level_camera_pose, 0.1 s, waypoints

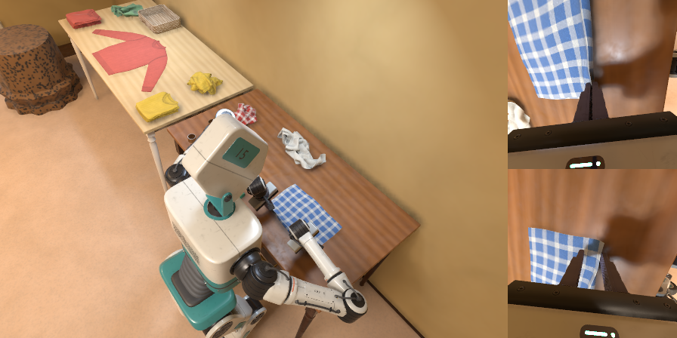R 275 1314 669, 28 93 23, -73 36 -58, 36. L 121 1312 862, 28 93 22, -73 36 -58, 2. Base. Camera 2118, 3 77 64, 100 -3 0
R569829417528593523427536442036 L530828465528593522427536442002 B500500500

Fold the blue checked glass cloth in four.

R569829417528593522427536442036 L530828466528593522427536442036
